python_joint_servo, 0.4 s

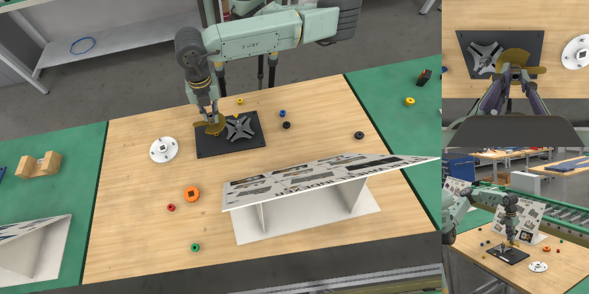R joints -34 110 74 117 65 94 93, 573 -195 133, 0 0 -100, 0 -100 0, 18. Torso joints 608. Base. Camera 1009 -139 674, -50 -6 -86, 13 98 -14
arm.servo_j([-0.600, 1.928, 1.299, 2.050, 1.129, 1.634, 1.629])
arm.gripper.move(0.018)
torso.move(0.608)
base.move(0.000, 0.000, 0.000)

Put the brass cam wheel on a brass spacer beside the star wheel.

arm.servo_j([-0.601, 1.905, 1.334, 2.074, 1.165, 1.608, 1.621])
arm.gripper.move(0.000)
